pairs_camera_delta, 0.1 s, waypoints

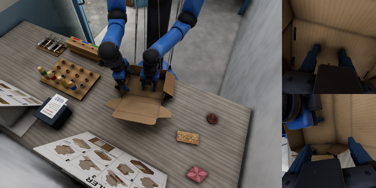R -63 -66 793, 27 42 87, -13 91 -40, 88. L 44 -34 897, 0 59 81, -99 -13 9, 50. Base. Camera 770, -1 -51 -86

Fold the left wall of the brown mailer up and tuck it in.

R: position x=+0 y=+0 z=+0 rotation rx=-0.7 ry=-0.1 rz=-0.3 | L: position x=+1 y=+1 z=+3 rotation rx=-0.8 ry=+0.3 rz=+0.2 grip=+1 | base forward=+0 left=+0 turn_left=+0.0
